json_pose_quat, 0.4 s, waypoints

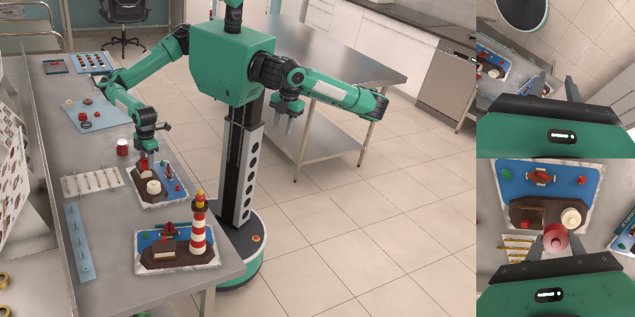R 537 0 147, 0 1 -100, 17 99 1, 50. L 306 452 410, 0 -2 -100, 1 100 -2, 40. Base. Camera 1384 1017 1085, -68 -47 -56, -62 78 10
{"right": {"position": [0.537, 0.000, 0.147], "rotation": [0.002, 0.085, 0.996, 0.004], "gripper": 0.050}, "left": {"position": [0.306, 0.452, 0.410], "rotation": [0.002, -0.005, -1.000, 0.010], "gripper": 0.040}, "base": [0.000, 0.000, 0.000]}

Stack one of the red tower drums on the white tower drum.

{"right": {"position": [0.544, 0.047, 0.112], "rotation": [0.005, 0.086, 0.996, 0.007], "gripper": 0.040}, "left": {"position": [0.306, 0.451, 0.410]}}
